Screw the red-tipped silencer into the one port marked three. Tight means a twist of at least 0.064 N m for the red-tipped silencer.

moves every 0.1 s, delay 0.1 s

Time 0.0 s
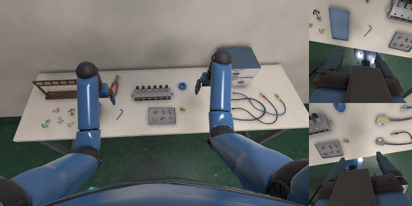C559 R565679373500600500600500505094e556638295 L435677355500600500600500505094e441644279

hold
R500502500 L500501500
R500506500e500507500 L500506500e500507500
R500513499e500514500 L500513500e500514500
R500519499e500519500 L500519500e500519500
R500523500e500520499 L500523500e500520499
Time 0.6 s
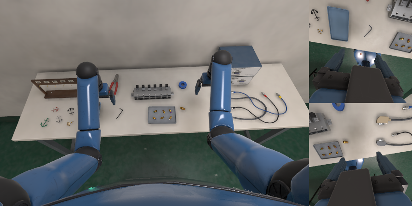C559 R566682373500600500600500505094e557640295 L435680355500600500600500505094e441645280

R500525500e500521499 L500525500e500521498
R500522500e500520500 L500522500e500521499
R500519500e500520500 L500520499e500520500
R500519500e500520500 L500519499e500520500
R500520500e500520500 L500520500e500520500
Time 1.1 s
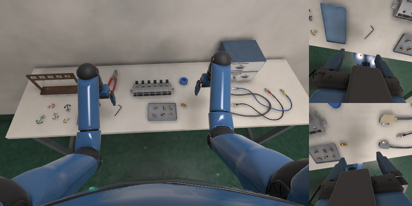C560 R567686370500600500600500506094e558642292 L436684351500600500600500506094e443648274

R500520500e500520500 L500520500e500520500
R500519500e500520500 L500519500e500520500
R500518500e500520500 L500518500e500520500
R500519500e500520500 L500519500e500520500
R500519500e500520500 L500519500e500520500
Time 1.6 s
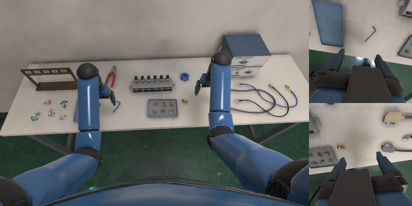C559 R569681377500600500600500507094e561637299 L439679357500600500600500507094e446642281

R500519500e500520500 L500519499e500520500
R500518500e500520500 L500518500e500520500
R500514499e500520501 L500514500e500520502
R500508500e500513501 L500508500e500513502
R500502500
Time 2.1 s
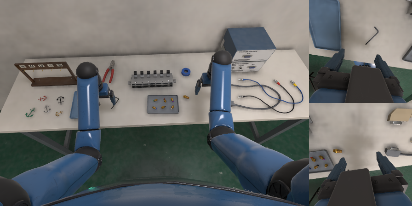C560 R565682374500600500600500506094e557640297 L435680356500600500600500506094e441646280

hold
hold
hold
hold
R492501499499499500460
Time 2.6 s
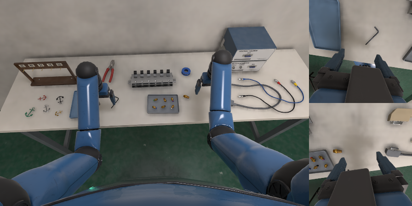C560 R572678373500600500600500505094e563636296 L441676356500600500600500505094e447642280

R482501498499498500460
R470500497498496499460
R460499496498495499500
R453498495498494499500
R450498495499493499500
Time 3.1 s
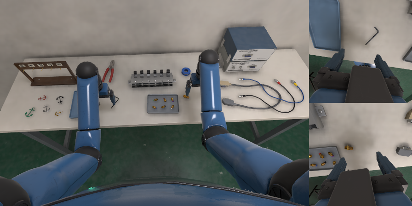C560 R557678372501600497599499511094e558637296 L441676356500600500600500505094e447642280

R448498495500493500500
R448499495499493500460
R449501495497492500462
R451505495495491500500
R463509495493492499500
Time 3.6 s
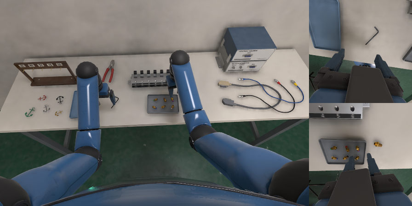C560 R528678369504600494597498526032e546636296 L441676356500600500600500505094e447642280

R478512495492493499500
R490513497494495500500
R496512498497496500500
R499506498
hold
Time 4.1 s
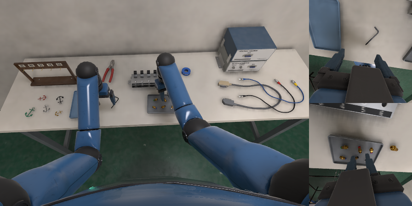C560 R519684367506599484593500536030e540632301 L441676355500600500600500505094e447642280

hold
R500500500
R500501500499500500494
R501504500499501500500
R501507500
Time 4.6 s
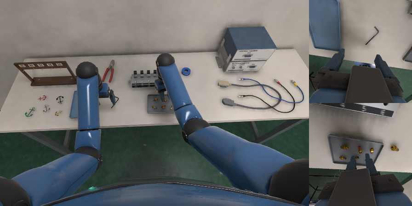C560 R519684367506598484593500536030e540632301 L441676356500600500600500505094e447642280

R501511499500501500500
R501513498500501500500
R502513498
R501511498
R501507499
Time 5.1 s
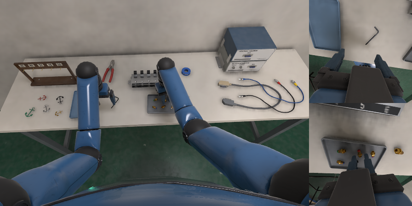C560 R520691367506598483594500534024e541632300 L441676356500600500600500505094e447642280

R500504499
R500502500
hold
hold
R500500500500500500476
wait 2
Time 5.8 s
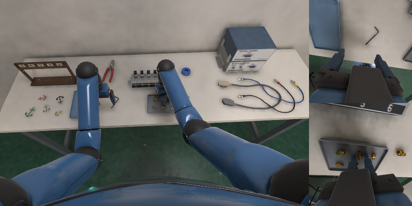C560 R520693366506598483594500534024e541632300 L441676356500600500600500505094e447642280

hold
hold
hold
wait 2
R500493500 L505498503502500498460
R499486500500499501500 L510496506503500496460
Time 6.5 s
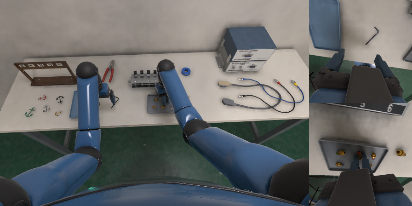C560 R520693366506598483594500534013e541632300 L441676356500600500600500505094e447642280

R499484501500495505500 L512494508504500495460
R499485502500491509500 L514492510505500494500
R498485503501489512500 L516491511504500493460
R497485504501488513500 L518490513504499493461
R496486504502487513500 L519489514502499494500
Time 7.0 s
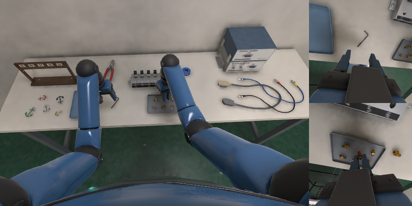C560 R519685367496599484588511545013e543633300 L448672360510599507599490504051e447641281

R495486505503487514500 L520488515501500493500
R495488506503487514500 L521487516500501493500
R494489507504487513500 L522487516500500493500
R494489508505488513500 L523487516499500493500
R493489508505488513500 L523487516498501494500
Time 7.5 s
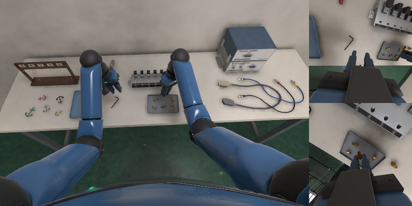C560 R517678370475596486569528566013e547633301 L459666369522597509597477505026e448638289

R493490509506488513500 L523487516497501494500
R492492510506488513500 L522488516496501494500
R492493510507489513500 L523489516497501494500
R491493510508489513500 L523490516498501494500
R491494510508489513500 L522491515499501494500
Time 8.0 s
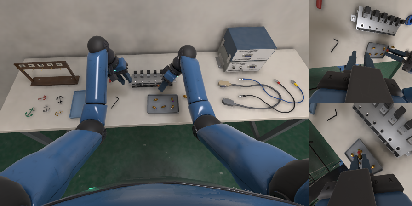C560 R512673376455588489544533583013e550631304 L472659378533594503594466505026e451630300

R491494511509489513500 L522492514500500493500
R491494512510490512500 L522494513501500493500
R490495512510491512500 L521496512501500494500
R490496512510491512500 L520499511501500494500
R490497512511491513500 L519502510500500493500
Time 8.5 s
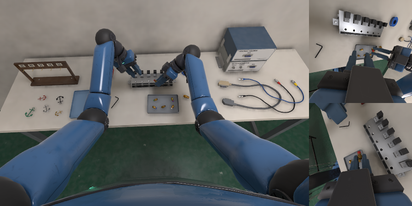C560 R507670382437577492519525595013e552628307 L484656386544590502590456504026e453624307

R490498512512491512500 L518504508500500493500
R490498512512492512500 L516506506501500494500
R491498511510494510500 L513508504501500495500
R493499509508495508500 L510508502501499496500
R495499506506497506500 L506506501501499497500
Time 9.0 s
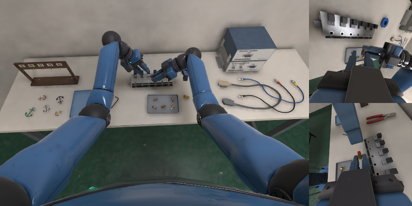C560 R502669388422563495499507600013e553624312 L494659390554584502584446504026e455621309

R497499503504498504500 L503504500500500498500
L502502500
R500499500501500500500
R500500500
hold
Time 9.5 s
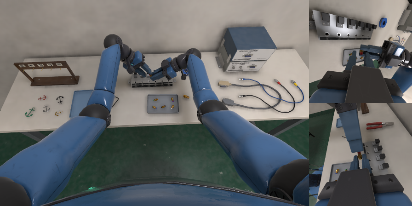C560 R500669390419558496496500600013e553623314 L496661390557582503582443504026e455622309

hold
L501501500500500499492
L503503500
L505505500500501499500
L506506500
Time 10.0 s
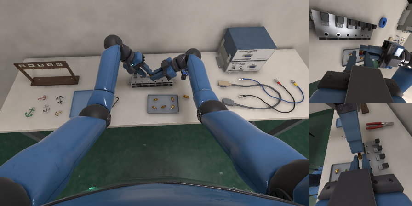C560 R500669391419558496496500600013e553623314 L496662390558582503582442504026e455622309

L505505501
L505505500
L504504500
hold
L500500500
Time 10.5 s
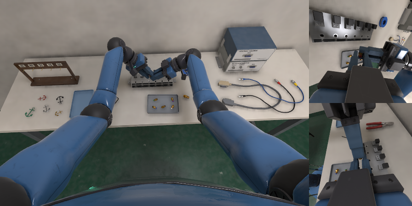C560 R500669391419558496496500600013e553623314 L499665390558581502581442503018e456621310

L500500500500500499482
hold
hold
hold
hold
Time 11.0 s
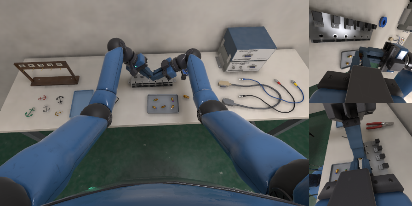C560 R500669391419558496496500600013e553623314 L499665390559581502581441503009e456621310

hold
hold
hold
R500500499500500500517
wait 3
R500499500
hold
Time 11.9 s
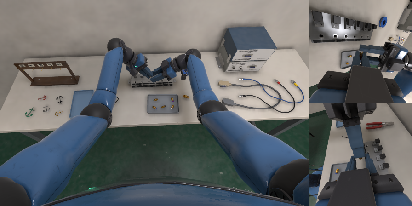C560 R500669390419558496496500600030e553623314 L499665390559581502581441503008e456621310

R504497500
R512492500
R521487501500500498500 L500499500500500503500
R530482501500500495500 L500499501500500508500
R535481501500500492500 L499497503500500512500
